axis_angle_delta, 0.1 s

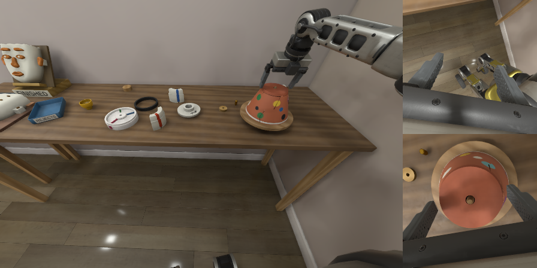R 605 -411 180, 27 -5 -96, -20 -98 -1, 110. L 255 222 400, 30 -44 -85, -66 -74 14, 80. Base. Head -10 44. Camera 121 -14 428, 71 -13 -69, -17 -98 0

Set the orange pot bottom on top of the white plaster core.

right position: 0.0 0.0 2.3
left position: 0.0 0.0 0.0
head: 0.0 -0.1
